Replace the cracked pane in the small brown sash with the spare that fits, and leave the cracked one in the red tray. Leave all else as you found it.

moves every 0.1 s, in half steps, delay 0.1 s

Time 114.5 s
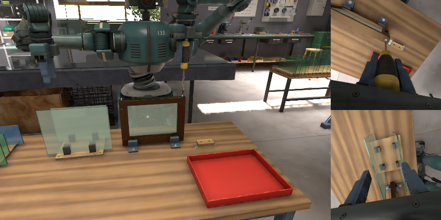C524 R397553435500600500483500599057e352524488 L519539452500600502598500518029e579484496

L498500501502620499500e507528481
L498500501502620499500
L498500501502618499500e505524485
L498500501503618501500
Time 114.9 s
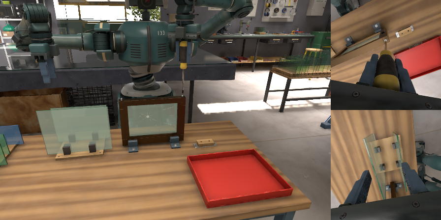C524 R397553435500600500483500599057e352524488 L519539452501600502583500444029e580489493

L498500501502620499500e506522487
L498500501500620500500
L499500503500620500500e506522491
L501500502502620499500
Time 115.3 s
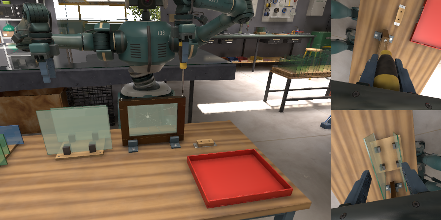C524 R397553435500600500483500599057e352524488 L519539452502600500500500400029e582495490

L501500502502620499500e505524490
L501500502502620499500
L499500503502618499500e506524491
L501500502500620500500
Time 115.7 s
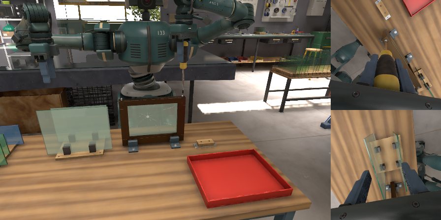C524 R397553435500600500483500599057e352524488 L519539453502600499423500436029e583501487

L500500500500620500500e507512500
L503500501502620499500e505500504
L501500502502620499500
L502500499502620499500e504518495
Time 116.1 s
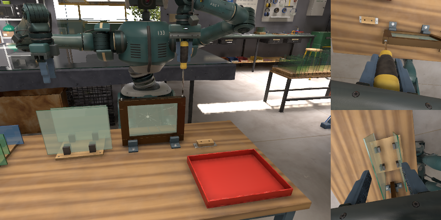C524 R397553435500600500483500599057e352524488 L519539453500600498400501508029e583502487

L502500499501612502500
L500498500501570502500
L500500500500526500500
hold
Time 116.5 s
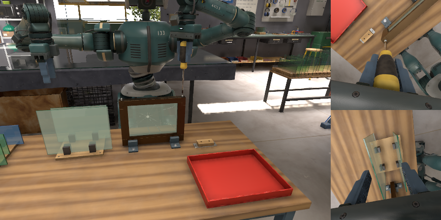C524 R397553435500600500483500599057e352524488 L520539453498600499431500572029e584506486

hold
L500504500500512500500
L500510500500522500500
L502516499502518499500
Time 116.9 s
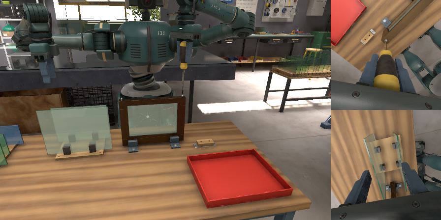C524 R397553435500600500483500599057e352524488 L520539453499600498435500576029e584507486

L502520499502500499500
L500514500500456500500e504492507
L498506501498412501500e502480511
L498506501500392500500
